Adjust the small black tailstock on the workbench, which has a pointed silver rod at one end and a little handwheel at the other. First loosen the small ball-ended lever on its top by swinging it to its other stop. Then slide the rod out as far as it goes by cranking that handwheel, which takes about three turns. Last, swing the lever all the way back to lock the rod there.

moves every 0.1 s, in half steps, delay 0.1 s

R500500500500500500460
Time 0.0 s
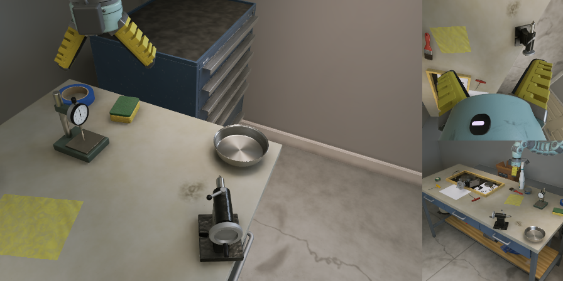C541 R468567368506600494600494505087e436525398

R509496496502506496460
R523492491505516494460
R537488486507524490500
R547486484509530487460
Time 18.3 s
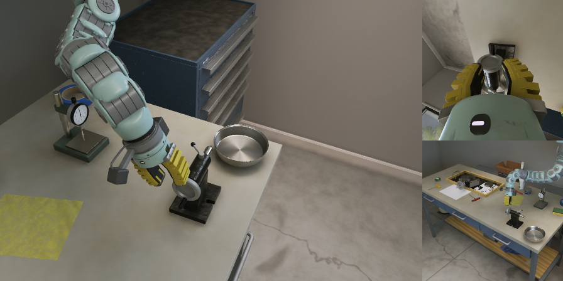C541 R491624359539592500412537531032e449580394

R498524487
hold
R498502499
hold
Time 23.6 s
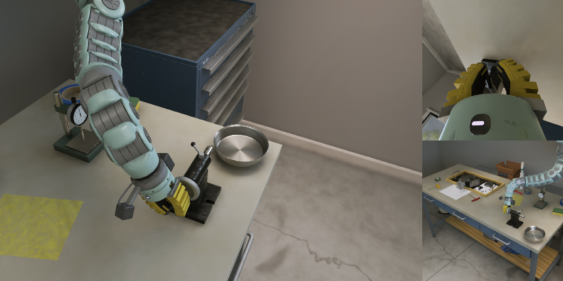C541 R491641359540592499413538533017e452588396

R489476503
R503478499
R511478497
R514472494
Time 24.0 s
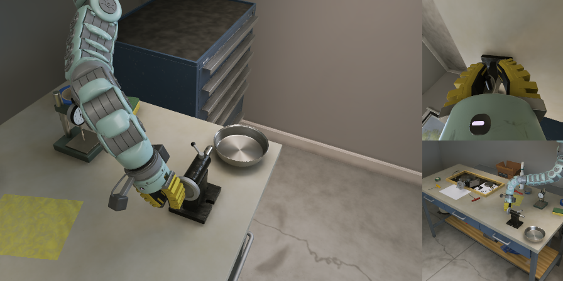C541 R491636359539592499413537533016e450586396

R513466493
R509458496
R512450495
R525458491
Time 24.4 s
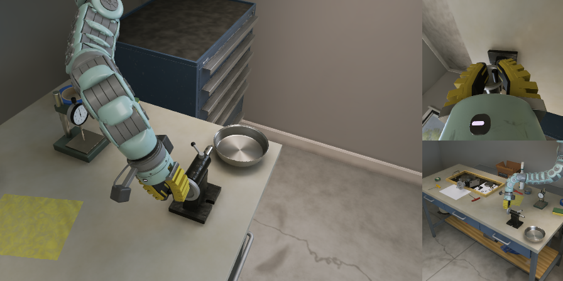C541 R493627358539592499413537533017e452582394

R537472486
R552492482
R551512484
R539524491
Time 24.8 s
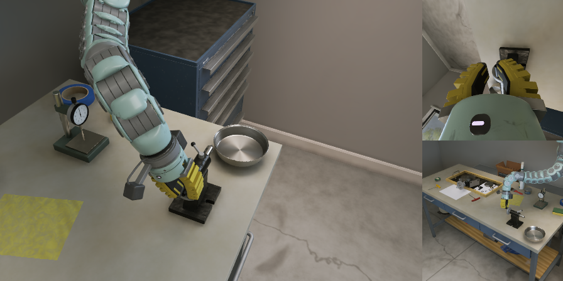C541 R501625354539592500413537533017e463576392

R522528498
R494526503
R475526509
R464530513
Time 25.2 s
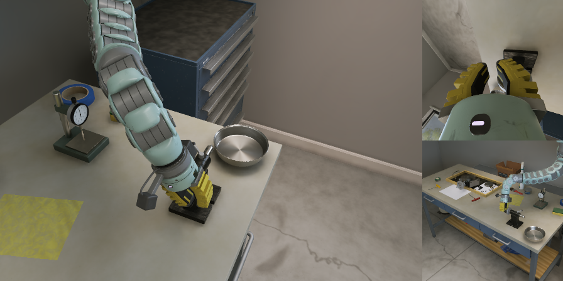C541 R501631355539592500413537533016e463578392

R468536513
R476542508
R478550507
R480540508
